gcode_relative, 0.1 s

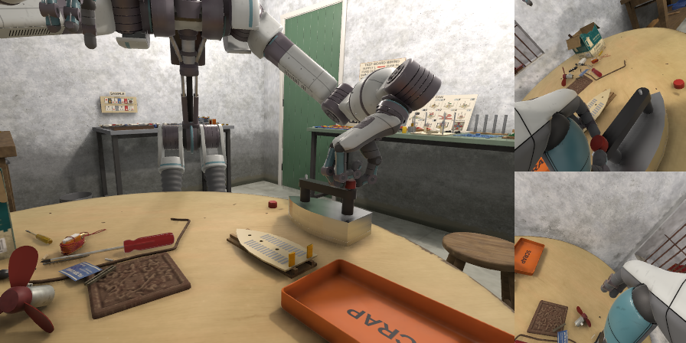R 614 -212 422, 0 0 -100, 100 0 0, 119, tips 21 -14 152, 30 130 154, 6 130 155. L 662 311 115, -2 1 -100, -1 100 1, 10, tips 24 -35 133, 26 -78 134, 9 -54 89. Base. Camera 1236 -54 291, -95 25 -21, 25 97 0

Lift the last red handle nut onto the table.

T2 G91 G1 X-0.4 Y1.1 Z0.6 A0.0 B0.1 C11.1 S0.0
